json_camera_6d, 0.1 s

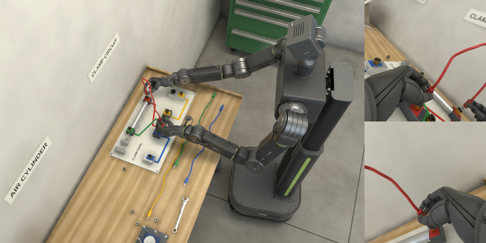R -179 -153 1860, -64 75 -16, -74 -56 36, 8, tips 13 28 104, 20 49 105, 5 49 105, -9 36 47, -18 35 43. L -104 -5 1769, -51 -57 64, 85 -46 27, 8, tips 13 -29 105, 19 -50 106, 5 -49 104, -9 -36 47, -19 -35 43. Base. Camera 1600, -1 -52 -85
{"right": {"position": [-0.179, -0.153, 1.860], "rotation": [-0.176, -0.352, -0.919, -0.745, -0.563, 0.358], "gripper": 0.008, "thumb": [0.013, 0.028, 0.104], "index": [0.020, 0.049, 0.105], "middle": [0.005, 0.049, 0.105], "ring": [-0.009, 0.036, 0.047], "little": [-0.018, 0.035, 0.043]}, "left": {"position": [-0.104, -0.005, 1.769], "rotation": [-0.144, -0.681, -0.718, 0.848, -0.459, 0.265], "gripper": 0.008, "thumb": [0.013, -0.029, 0.105], "index": [0.019, -0.050, 0.106], "middle": [0.005, -0.049, 0.104], "ring": [-0.009, -0.036, 0.047], "little": [-0.019, -0.035, 0.043]}, "base": [0.000, 0.000, 0.000]}

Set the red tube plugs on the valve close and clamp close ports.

{"right": {"position": [-0.178, -0.152, 1.860], "rotation": [-0.176, -0.351, -0.920, -0.745, -0.563, 0.357], "gripper": 0.000, "thumb": [0.014, 0.045, 0.098], "index": [0.018, 0.042, 0.102], "middle": [0.004, 0.040, 0.101], "ring": [-0.009, 0.036, 0.047], "little": [-0.018, 0.035, 0.043]}, "left": {"position": [-0.104, -0.005, 1.769], "rotation": [-0.144, -0.681, -0.718, 0.848, -0.459, 0.265], "gripper": 0.000, "thumb": [0.014, -0.047, 0.098], "index": [0.018, -0.039, 0.101], "middle": [0.005, -0.043, 0.102], "ring": [-0.009, -0.036, 0.047], "little": [-0.018, -0.035, 0.043]}, "base": [0.000, 0.000, 0.000]}
